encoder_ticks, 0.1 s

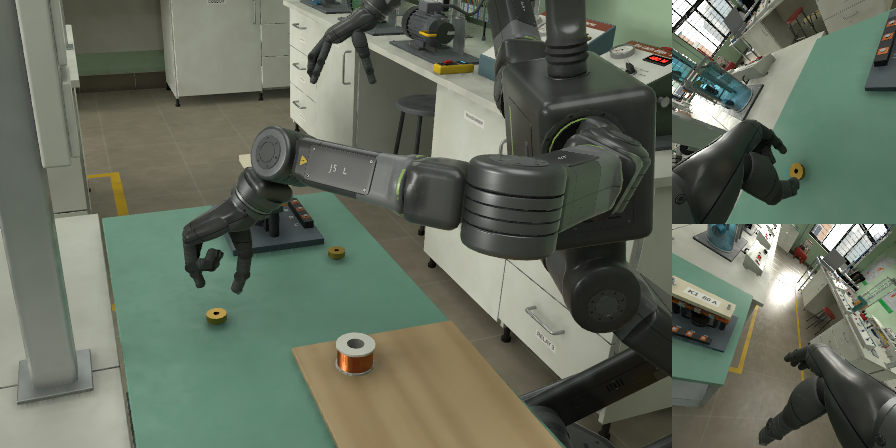R joints 13 124 23 126 105 -62 49, 414 -286 219, 0 0 -100, 100 0 0, 96, tips 15 -12 123, 21 106 124, 4 106 125, -13 107 122, -28 104 102. L joints 119 56 -108 100 76 -55 34, 590 270 60, 2 8 -100, -96 26 0, 24, tips 15 -19 124, 15 -74 126, 6 -43 74, -10 -40 66, -21 -39 59. Torso joints 170. Base. Camera 436 1139 556, -1 -91 -42, -100 0 2
2195,3459,2313,3477,3244,1345,2602,96,15,-12,123,21,106,124,4,106,125,-13,107,122,-28,104,102,3404,2686,815,3190,2914,1417,2431,24,15,-19,124,15,-74,126,6,-43,74,-10,-40,66,-21,-39,59,170,0,0,2048

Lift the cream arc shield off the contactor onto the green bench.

2195,3459,2313,3476,3245,1344,2601,96,15,-12,123,21,106,124,4,106,125,-13,107,122,-28,104,102,3397,2700,826,3167,2973,1439,2393,24,15,-19,124,15,-74,126,6,-44,73,-10,-40,66,-21,-39,60,169,0,0,2048
